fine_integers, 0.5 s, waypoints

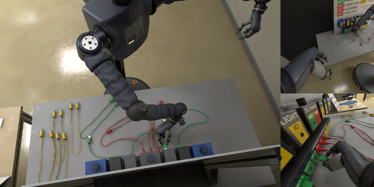R 551 -238 57, 56 -47 -68, -67 -74 -5, 5, tips 15 31 125, 16 57 125, 7 45 63, -10 43 56, -22 42 51. L 502 490 296, -29 -37 -88, -79 62 0, 15, tips 15 -25 124, 15 -68 125, 7 -43 74, -10 -40 66, -22 -39 60. Base. Camera 547 -451 1108, -26 31 -91, 75 66 1
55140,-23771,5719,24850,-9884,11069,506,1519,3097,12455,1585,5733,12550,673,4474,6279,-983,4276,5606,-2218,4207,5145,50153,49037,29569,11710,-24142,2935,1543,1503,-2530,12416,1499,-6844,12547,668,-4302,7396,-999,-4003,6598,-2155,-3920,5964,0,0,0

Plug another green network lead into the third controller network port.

55624,-24274,5459,24742,-9758,11453,0,1625,3922,12235,1690,4843,12251,673,4474,6379,-1012,4320,5638,-2141,4176,5087,50161,48993,29588,11710,-24143,2934,1538,1489,-2450,12404,1485,-6811,12544,663,-4313,7417,-1003,-4017,6618,-2129,-3896,5967,0,0,-1
